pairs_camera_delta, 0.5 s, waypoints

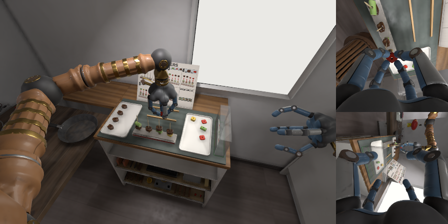R 451 76 629, -92 7 40, -5 -100 5, 112, tips 0 -66 179, 66 0 179, 0 66 178, -66 0 178. L -25 1 784, 0 70 71, -21 -69 69, 26, tips 0 22 178, 22 0 179, 0 -23 178, -23 0 178. Base. Head 7 45. Camera 759, 0 -71 -71

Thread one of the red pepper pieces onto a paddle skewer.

R: position x=+0 y=+0 z=+0 grip=+1 thumb thumb_x=+0 thumb_y=+0 thumb_z=+0 index index_x=+0 index_y=+0 index_z=+0 middle middle_x=+0 middle_y=+0 middle_z=+0 ring ring_x=+0 ring_y=+0 ring_z=+0 | L: position x=-73 y=-12 z=-11 rotation rx=-0.4 ry=-0.8 rz=-0.3 grip=-15 thumb thumb_x=+0 thumb_y=-3 thumb_z=-1 index index_x=-5 index_y=+0 index_z=-2 middle middle_x=+0 middle_y=+5 middle_z=-2 ring ring_x=+5 ring_y=+0 ring_z=-2 | base forward=+0 left=+0 turn_left=+0.0
